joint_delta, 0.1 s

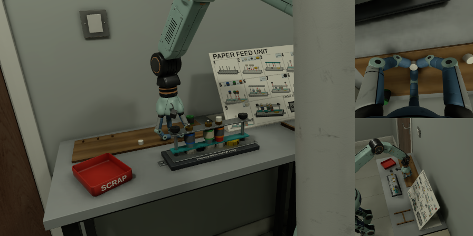R joints -13 48 83 -3 41 -33, 545 131 9, 0 -1 -100, 66 75 0, 15, tips 0 -16 132, 13 7 133, -13 9 133. Torso joints 271. Base. Camera -199 371 357, 89 -31 -34, -36 -93 -7

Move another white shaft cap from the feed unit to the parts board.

R500499500500501491515t500490500i509505499m492504499 B500500500
